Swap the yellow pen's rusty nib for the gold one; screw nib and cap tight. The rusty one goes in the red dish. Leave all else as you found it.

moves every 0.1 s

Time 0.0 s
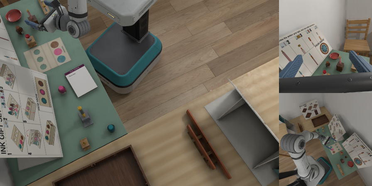C567 R394729440416521551553505585110e453642465

hold
B501500504
B502500514
B505500531
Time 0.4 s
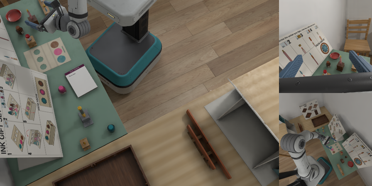C567 R395729439416522550552505585110e453642465

R501500500 B508501550
R501500499 B510501567
R501500499 B512502581
B514503593
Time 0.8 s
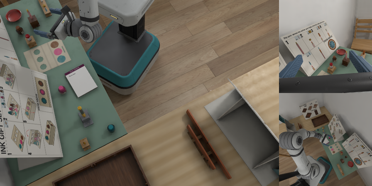C567 R405729427410522538540505592110e458642461

R501500499 B516505601
B516505604
B515507600
B514509589
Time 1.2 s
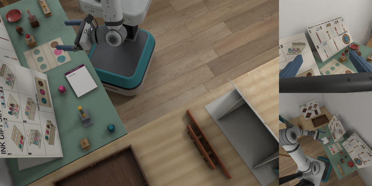C567 R426729409404521516517505598110e470642455

B511509577
B509511562
B509514541
B505515522
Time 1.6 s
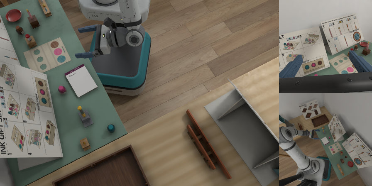C567 R441729401402521500501504600110e478642453

R498500500
R497499502
hold
hold
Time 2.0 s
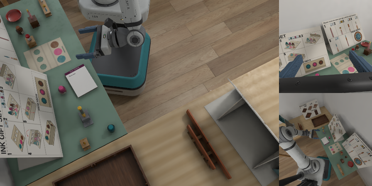C567 R441729400402521500501505600110e478642453

R500501497495501498460 B500500500
R500503494487501495460
R499507487476503489460
R498509484467506483460
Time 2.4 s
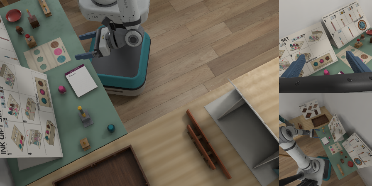C567 R440731397405531497506528596092e477641454

R499510480460509478460
R499511478457512474460
R500512478457516471460
R501511479459519470466
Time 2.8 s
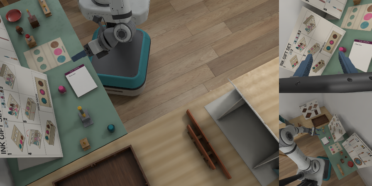C567 R440736388420558486540569560056e471637460

R502510479463522469500
R502509480466524469500
R501508483469526469500
R501508484471529470500
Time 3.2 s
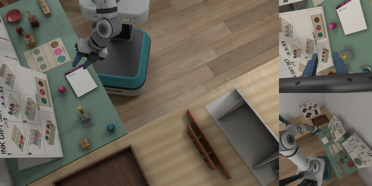C567 R440740380443579477581559504036e466635465

R502507484474534470500
R502507483476538470500
R501507483477542469500
R500507484479546469500
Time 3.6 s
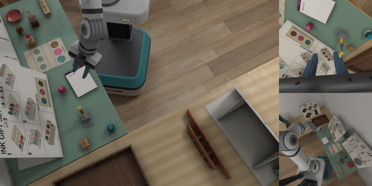C567 R441743373466590472580513442036e461635465

R500507484483548470500
R500507484487548471500
R500507484490548473500
R499507484493548475500
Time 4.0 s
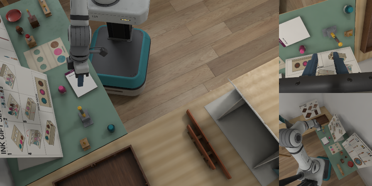C567 R441746367483595473521476405036e458637460

R499508483496548477500
R499509482498549478500
R498510481501550480500
R498511479504550483500
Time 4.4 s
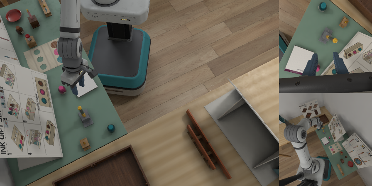C567 R440749359495598479447480418036e454641451

R497513477507549487500
R496514477509549490500
R496513479510547493500
R496512481509542495500
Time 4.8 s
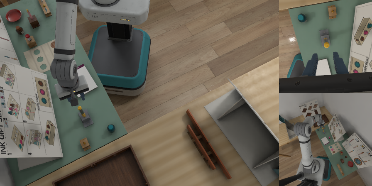C567 R438755350499600494405497469036e451651436

R497509486507531497500
R498505491504519499500
R500501496502509500500
hold
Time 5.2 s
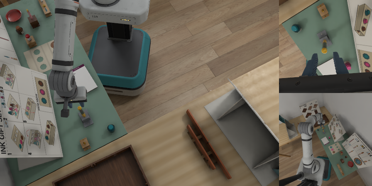C567 R438757346500600500400500494036e450658429

hold
hold
R500504500500500500492
R501510500
R501518501
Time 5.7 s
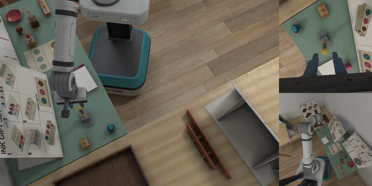C567 R438759346500600500400500494028e450658429

R502523501
R501526501
R501525501
R500520501
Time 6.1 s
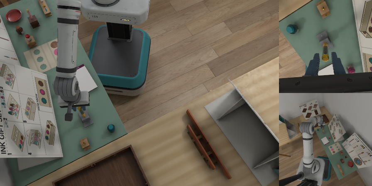C567 R438769347500600500400500494028e450662425

R500514500500499500500
hold
R500502500
hold
R500500501500500500472
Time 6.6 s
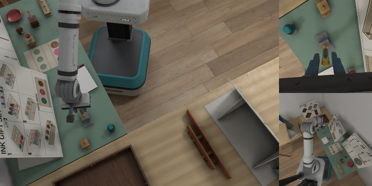C567 R438773347500600500400500493028e450664424

hold
hold
hold
hold
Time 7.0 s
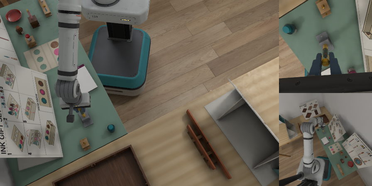C567 R438773347500600501400500493016e450664424

hold
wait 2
R500499500500477500500
R500499500500454500500
R500499500500442500500
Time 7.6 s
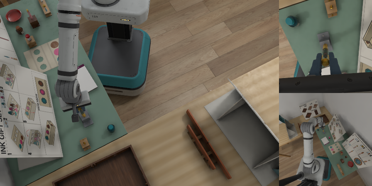C567 R438773347500600501407500463016e450664424

R500499500500442500500
R500499500500442500500
R500499500500441500500
R500499500500441500500
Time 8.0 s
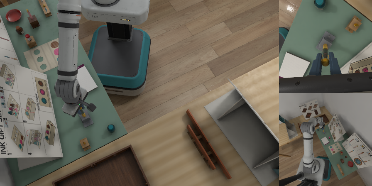C567 R438773347500600500456500410016e450664424

R500499500500441500500
R500499500500442500500
R500499500500442500500
R500499501500441500500
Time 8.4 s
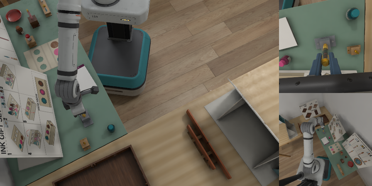C567 R438772347500600500546500411016e450664424

R500499501500441500500
R500499501500442500500
R500499501500442500500
R500499501500441501500
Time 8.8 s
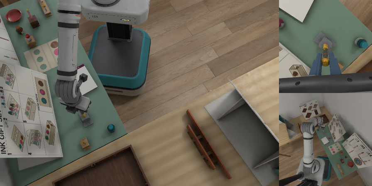C567 R438772346500600500594500465016e450664424

R500499501500441501500
R500499501500441500500
R500499501500442500500
R500499501500442500500
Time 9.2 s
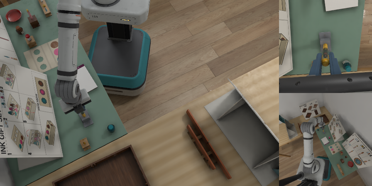C567 R439772346500600500589499546016e450664424

R499499501500441500500
R499499501500441500500
R499499501500441501500
R499499501500442501500
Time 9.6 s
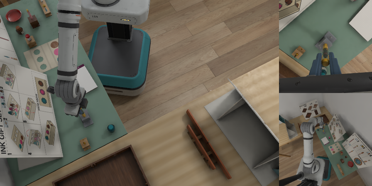C567 R439772347500600500514500599016e450663424

R499499500500442500500
R499499500500441500500
R499499500500441500500
R499499500500441500500
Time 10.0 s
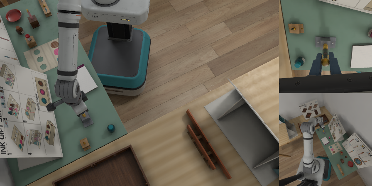C567 R439772347500600501444500583016e450664424

R499499500500446500510
R500499500500467500509
R500499500500493500500
R500499500500523500500
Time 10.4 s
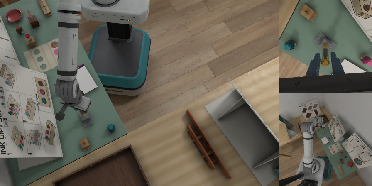C567 R438772347500600501408500539025e450663424

R500500500500545500500
R500500500500555500500
R500500500500557500500
R500499500500557500500
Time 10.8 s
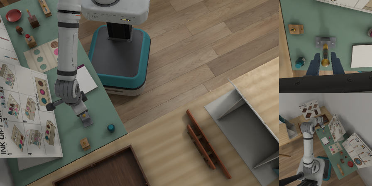C567 R438772347500600501455500589025e450664424

R500499501500557500500
R500500501500557500500
R500500500500557500500
R500500500500557500500
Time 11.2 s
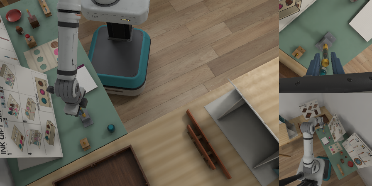C567 R438772347500600500534500594025e450663424

R500500500500557500500
R500500500500558500500
R500500500500558500500
R500500500500557500500
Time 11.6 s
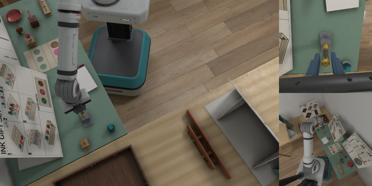C567 R438772347500600500592500539025e450663424

R500499501500557500500
R500499500500557500500
R500500500500557500500
R500500500500557499500
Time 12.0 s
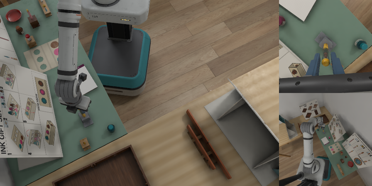C567 R438772347500600500595500469025e450663424

R500500500500557499500
R500499501500557500500
R500500500500554500475
R501500500500538500500
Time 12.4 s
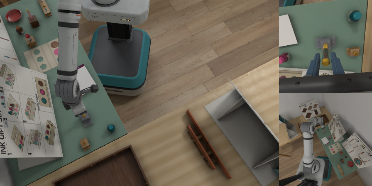C567 R438772347500600500535500406025e450663424

R500500500500519500500
R500499500500506500500
hold
hold
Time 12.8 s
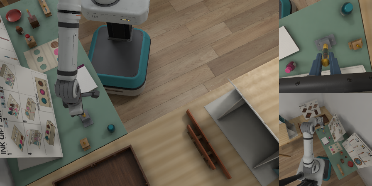C567 R438772347500600501518501402016e450663424

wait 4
R500498501
hold
hold
R500498501500477500500
R500498501500454500500
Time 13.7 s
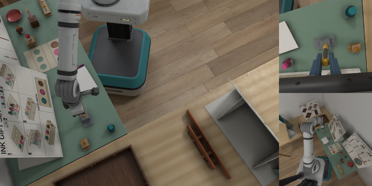C567 R438772347500600500538500408016e450663424

R500498501500443500500
R500498501500442500500
R500498501500441500500
R500498501500441500500
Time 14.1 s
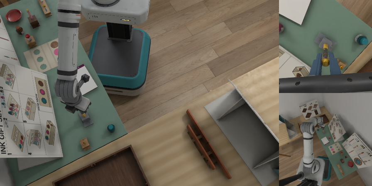C567 R438772347500600500594500466016e450663424

R500498501500442500500
R500498501500442500500
R500498501500442500500
R500498501500441500500
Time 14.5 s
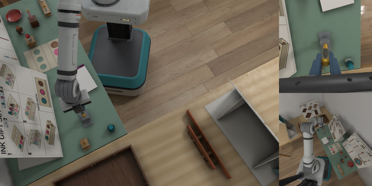C567 R438772347500600500593500537016e450663424

R500498501500441500500
R500498501500442500500
R500498501500442500500
R500498501500441500500
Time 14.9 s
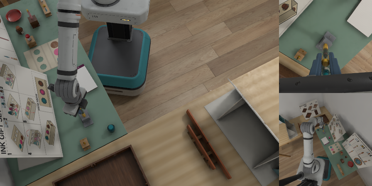C567 R438772347500600500535500594016e450663424

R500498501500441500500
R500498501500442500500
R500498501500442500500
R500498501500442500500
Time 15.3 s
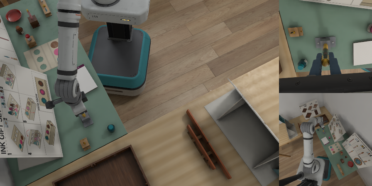C567 R438772347500600500445500583016e450663424

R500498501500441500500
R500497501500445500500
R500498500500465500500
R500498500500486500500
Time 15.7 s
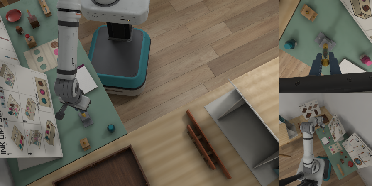C567 R438771347500600500406500535016e450663425

hold
hold
hold
hold
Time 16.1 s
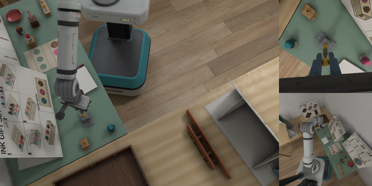C567 R438771347500600500406500535015e450663425

hold
R500500500
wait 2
R500500500
hold
R500499500500501500500
R500494500500506500500
R500487500500513500500
R500474500500525500500
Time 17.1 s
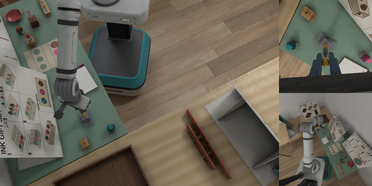C567 R438768347500600500410500543015e450662425

R500463502500537500500
R503457509500546500500
R506460517501550500500
R511475529501552500500
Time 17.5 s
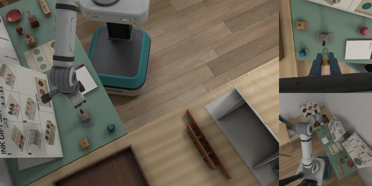C567 R440753350500600500450500587015e451654433

R513493537501552500500
R512514534500553500500
R509530525500553500500
R506544517501553500500
